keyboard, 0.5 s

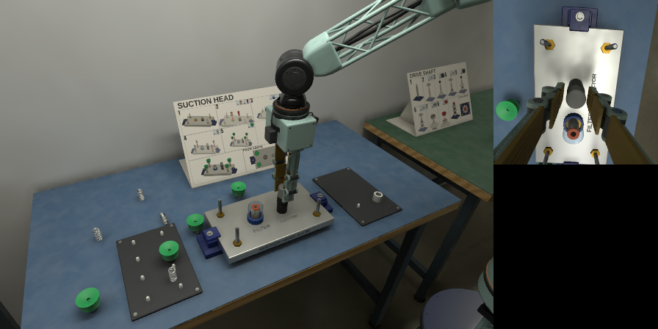R 111 578 711, 0 100 0, 37 0 -93, 43. Base. Camera 707, 0 57 82, 100 -1 0

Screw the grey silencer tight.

> q44
